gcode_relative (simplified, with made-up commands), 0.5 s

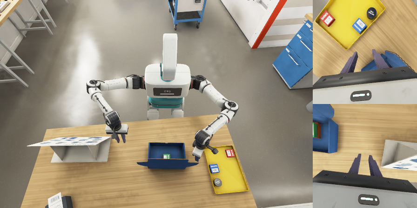R 476 -313 960, 17 0 -99, 0 -100 0, 30. L 555 211 924, 11 13 -98, 86 -51 3, 58. Base. Camera 823 -41 1960, -54 -3 -84, -3 100 -2

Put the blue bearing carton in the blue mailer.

T2 G91 G1 X58.5 Y108.5 Z-10.6 A-1.3 B2.1 C34.5 S58.2
